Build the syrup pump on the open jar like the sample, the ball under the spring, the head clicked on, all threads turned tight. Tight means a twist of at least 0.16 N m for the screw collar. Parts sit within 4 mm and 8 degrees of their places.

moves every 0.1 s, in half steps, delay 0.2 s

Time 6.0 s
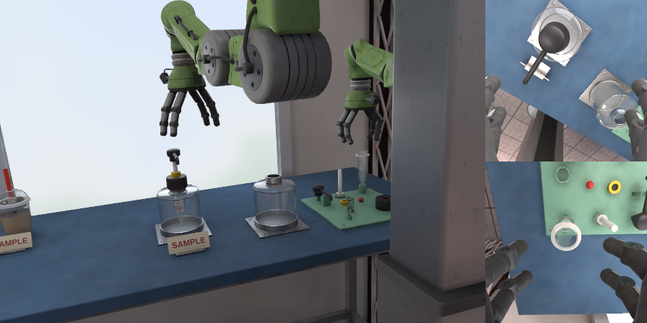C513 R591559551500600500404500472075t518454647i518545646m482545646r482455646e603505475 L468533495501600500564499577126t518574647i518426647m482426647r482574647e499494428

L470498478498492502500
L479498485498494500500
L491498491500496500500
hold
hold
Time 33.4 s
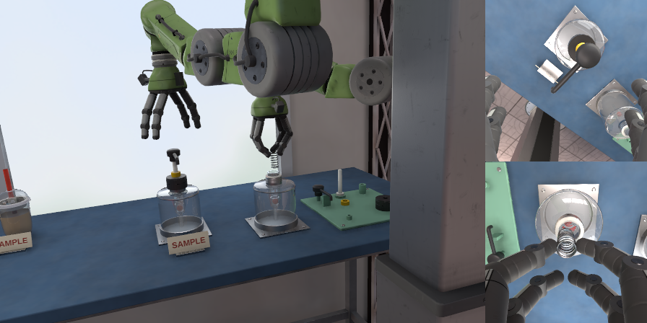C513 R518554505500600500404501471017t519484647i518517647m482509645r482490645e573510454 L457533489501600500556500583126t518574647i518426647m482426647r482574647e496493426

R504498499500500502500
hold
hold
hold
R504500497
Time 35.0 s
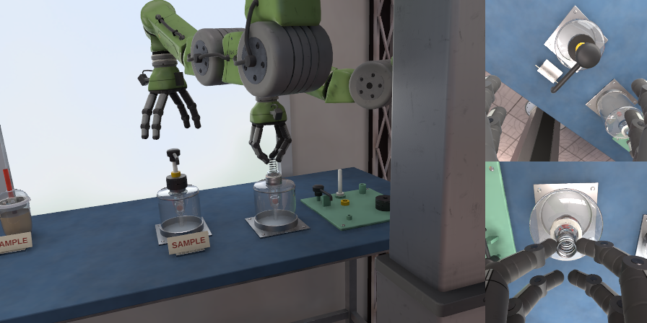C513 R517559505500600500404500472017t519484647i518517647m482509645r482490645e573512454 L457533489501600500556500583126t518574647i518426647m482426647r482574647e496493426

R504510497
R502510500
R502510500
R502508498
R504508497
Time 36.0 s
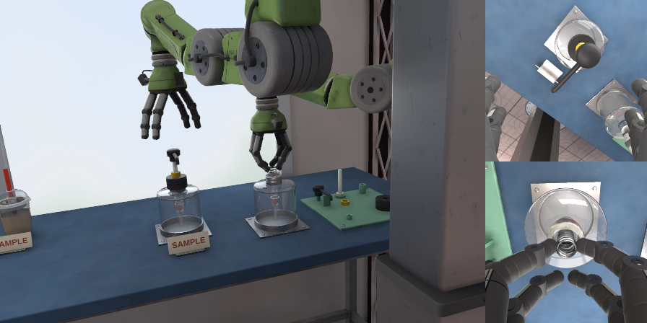C513 R517564505500600500404500472017t519484647i518517647m482509645r482490645e574514454 L457533489501600500556500583126t518574647i518426647m482426647r482574647e496493426

Rt500501500i500499500
Rt500499500i500501500m500501500r500499500
Rt500498500i500502500m500502500r500498500
Rt500498500i500502500m500503500r500497500
Rt500497500i500503500m500504500r500496500
Rt500498500i500501500m500507501r500494501
Rm500507502r500494502
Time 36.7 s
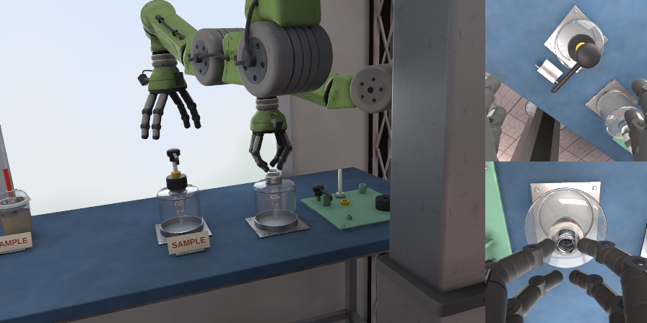C513 R517564505500600500404500472021t519482647i518520647m482511645r482488645e574514454 L457533489501600500556500583126t518574647i518426647m482426647r482574647e496493426

hold
Rm500503501
Ri500499500m500502500
Rr500499500
R504492499
R504480499
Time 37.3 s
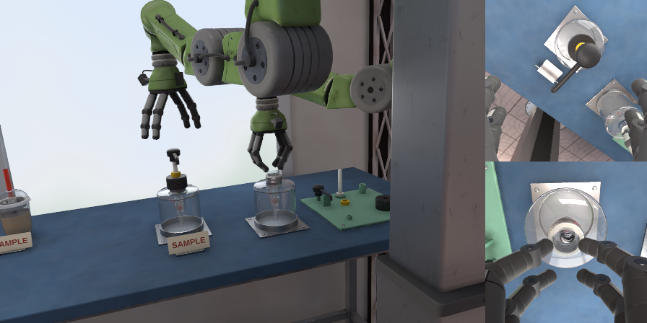C513 R517564505500600500404500472024t519480647i518521647m482519647r482481647e574514454 L457533489501600500556500583126t518574647i518426647m482426647r482574647e496493426

R511476506
R525480516
R543488528
R555496538
R566506546
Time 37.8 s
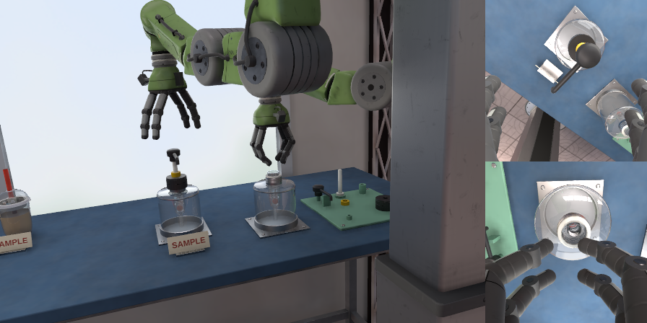C513 R520560508500600500404500472024t519480647i518520647m482520646r482480647e574513454 L457533489501600500556500583126t518574647i518426647m482426647r482574647e496493426

R573510553
R578514559
R582516560
R584518560
R585520562
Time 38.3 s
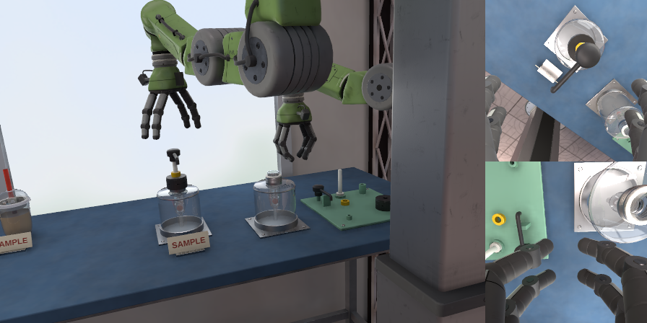C513 R538562521500600500404500472024t519480647i518520647m482520646r482480647e582514459 L457533489501600500556500583126t518574647i518426647m482426647r482574647e496493426

R582520560
R578520557
R571518552
R562518545
R552516536
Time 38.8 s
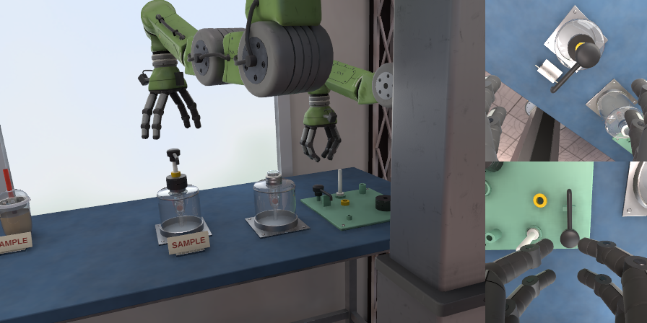C513 R559568537500600499404500472024t519480647i518520647m482520646r482480647e590514466 L457533489501600500556500583126t518574647i518426647m482426647r482574647e496493426

R543510530
R534508523
R525506514
R515502508
hold
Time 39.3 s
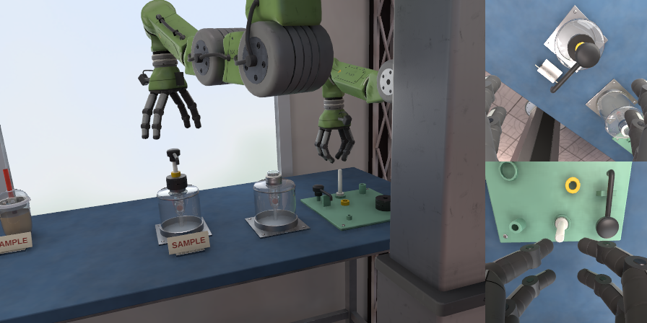C513 R570572546500600500404500472024t519480647i518520647m482520646r482480647e594512472 L457533489501600500556500583126t518574647i518426647m482426647r482574647e496493426

hold
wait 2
R502508498
R502520498
R502526498
R500528500
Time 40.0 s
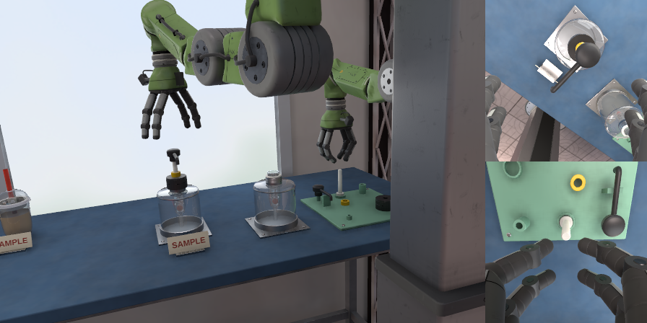C513 R572572547500600500404500472024t519480647i518520647m482520646r482480647e595512473 L457533489501600500556500583126t518574647i518426647m482426647r482574647e496493426

R500526500
R502526498
R501522496
R502516498
R500508498
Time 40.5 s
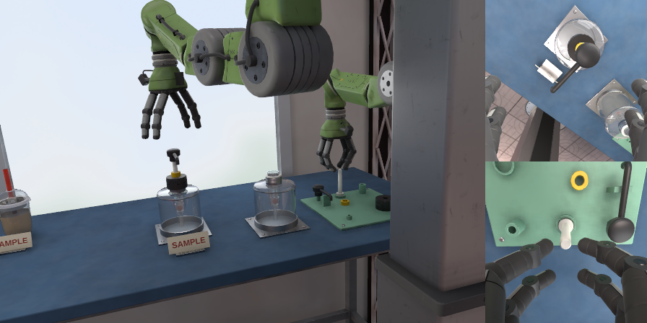C513 R571580547500600500404500472024t519480647i518520647m482520646r482480647e595513473 L457533489501600500556500583126t518574647i518426647m482426647r482574647e496493426

hold
hold
hold
Rt500505500i500494500m500495500r500505500
hold
Rt500505500i500494500r500505500
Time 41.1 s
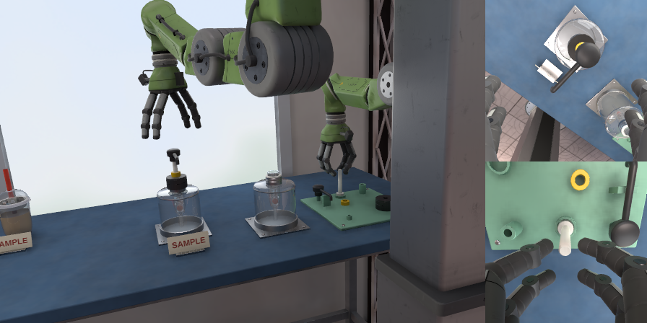C513 R571583547500600500404500472024t519480647i518520647m482520646r482480647e594514473 L457533489501600500556500583126t518574647i518426647m482426647r482574647e496493426

Rt500505500i500494500m500495500r500506500
Rt500505500i500494500m500495500r500505500
Rt500505500i500494500m500495500r500506500
Rt500500499i500499499m500495500r500506500
Rm500495500r500506500
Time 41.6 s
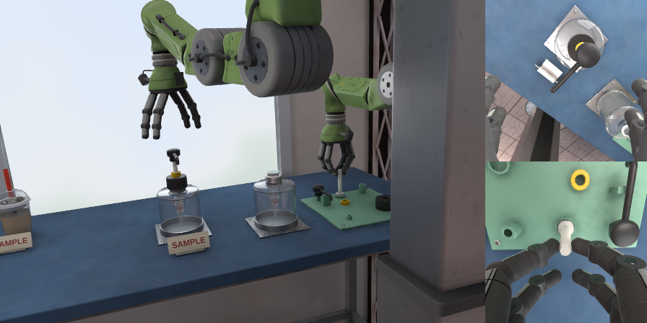C513 R571582547500600500404500472009t519487647i518513648m482513647r482488647e595514473 L457533489501600500556500583126t518574647i518426647m482426647r482574647e496493426

Rt500500499m500495500
Rt500502499i500496499m500499499r500502499
Rt500507498i500490497m500493497r500508496
Rt500511496i500484494m500488494r500514493
Rt500513495i500482492m500484492r500516492
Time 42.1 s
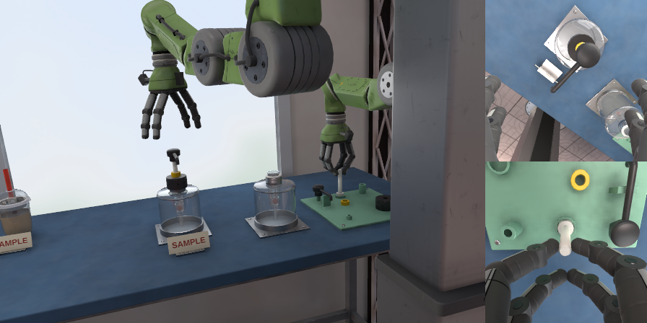C513 R571583547500600500404500472010t519486647i518512647m482508647r482494647e595514473 L457533489501600500556500583126t518574647i518426647m482426647r482574647e496493426

Rt500512495m500485492r500515492
R502492498i500482492r500515492
R502480498
R499466496
R497454494
R490444487
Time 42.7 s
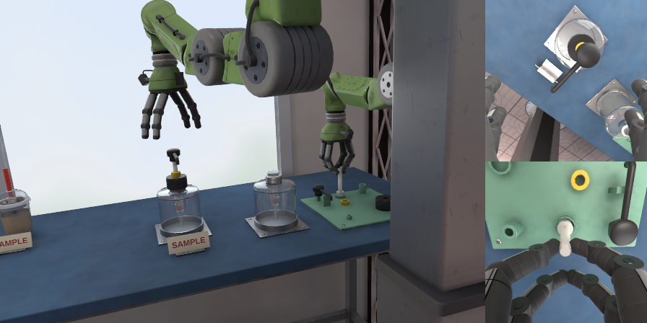C513 R571581547500600500404500472006t519488646i518511647m482506646r482496646e595514473 L457533489501600500556500583126t518574647i518426647m482426647r482574647e496493426

R476436479
R462434467
R449434459
R438436451
R432442444
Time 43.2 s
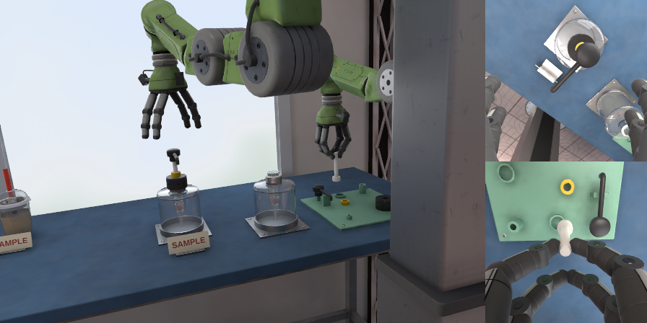C513 R567567543500600501404500472006t519488646i518511647m482506646r482496646e593512470 L457533489501600500556500583126t518574647i518426647m482426647r482574647e496493426

R428448441
R426452439
R423456437
R423462437
R423470437
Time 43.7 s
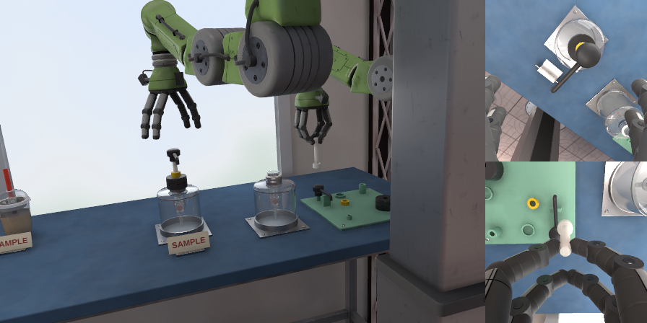C513 R549552530500600501404500472006t519488646i518511647m482506646r482496646e586509464 L457533489501600500556500583126t518574647i518426647m482426647r482574647e496493426

R426474439
R432480444
R440486451
R451492457
R460496466
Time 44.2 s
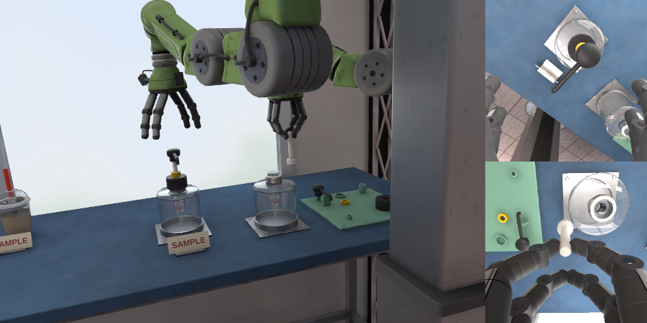C513 R529544514501600501404501472006t519488646i518511647m482506646r482496646e577506458 L457533489501600500556500583126t518574647i518426647m482426647r482574647e496493426

R469500472
R479500481
R488500488
hold
hold
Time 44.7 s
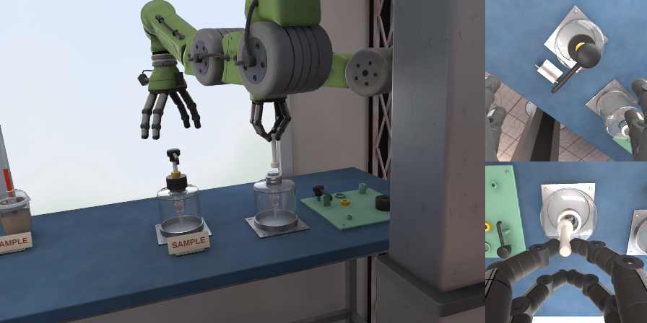C513 R518544506501600500404501472006t519488646i518511647m482506646r482496646e572506456 L457533489501600500556500583126t518574647i518426647m482426647r482574647e496493426

R504498497
hold
R504498497
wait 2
R506498499
hold
R504498497
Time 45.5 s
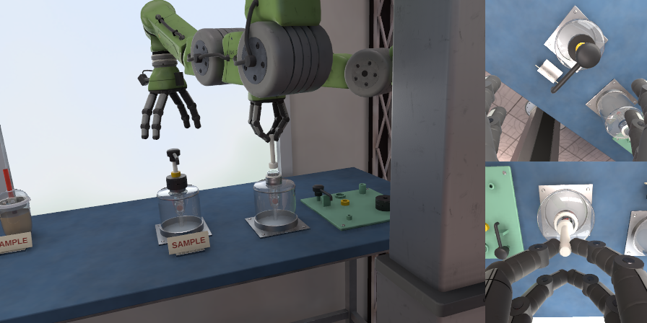C513 R517544505500600500404500472006t519488646i518511647m482506646r482496646e571506456 L457533489501600500556500583126t518574647i518426647m482426647r482574647e496493426

hold
hold
R502502498
R500506498
R500508500
R502508500e500498500
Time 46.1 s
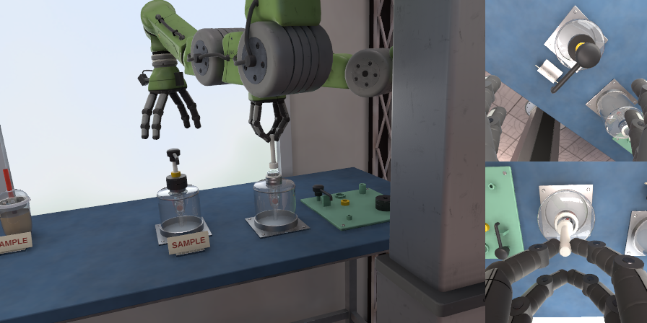C513 R517544505500600500404500472006t519488646i518511647m482506646r482496646e572506455 L457533489501600500556500583126t518574647i518426647m482426647r482574647e496493426

R504510497e500500500
R504510497e500504500
R504510497e500506500
R502508498e498504502
R502508498e500504500
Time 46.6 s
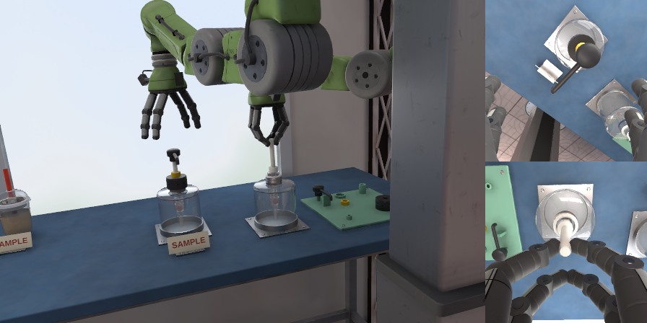C513 R517547505500600500404500472006t519488646i518511647m482506646r482496646e572507455 L457533489501600500556500583126t518574647i518426647m482426647r482574647e496493426

R504508499
R504508499
R504510497
R502508498
R504508497
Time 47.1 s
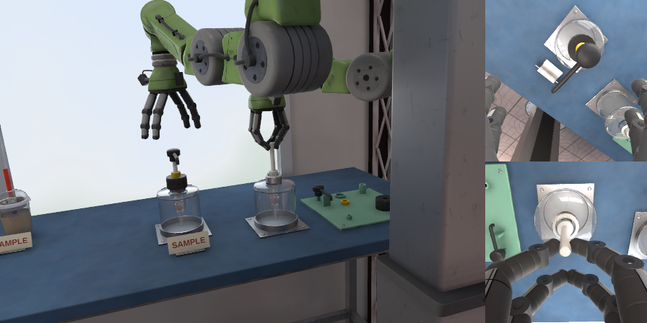C513 R517550505500600500404500472006t519488646i518511647m482506646r482496646e572508455 L457533489501600500556500583126t518574647i518426647m482426647r482574647e496493426

R504508497
R504510497
R502510500
R502508500
hold
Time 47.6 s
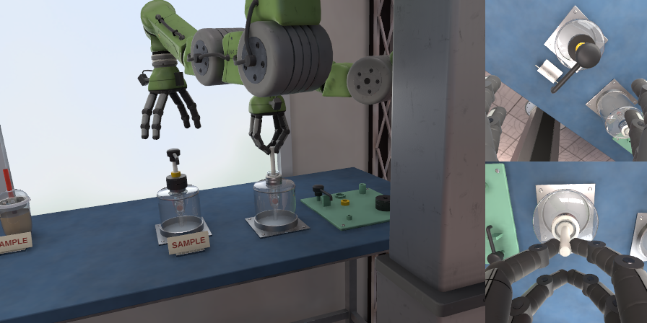C513 R517552505500600500404500472006t519488646i518511647m482506646r482496646e572510455 L457533489501600500556500583126t518574647i518426647m482426647r482574647e496493426

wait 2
Rt500506498i500491497m500492497r500508497
Rt500501500i500499500m500499500r500501500
Rt500499500i500501500m500501500r500499500
Rt500499499i500501499m500501499r500499499
Rt500498499i500502499m500502499r500498499
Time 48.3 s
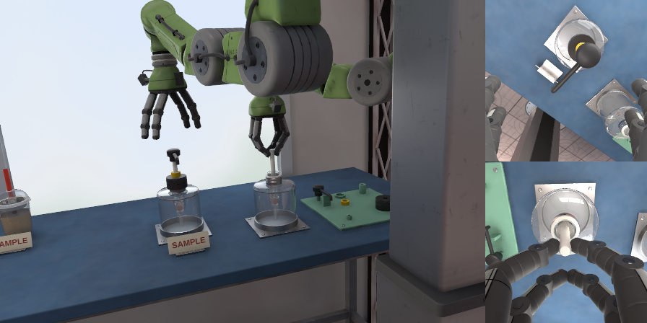C513 R517554505500600500404500472009t519487647i518512648m482508646r482495647e572510455 L457533489501600500556500583126t518574647i518426647m482426647r482574647e496493426

Rt500497500i500502500m500502500r500497500
Rt500492500i500508500m500510500r500487500
Rt500487501i500512500m500516501r500482501
Rt500484500i500516500m500519501r500479501
Rt500486500i500516500m500518501r500482501
Rt500492500m500512500r500488500
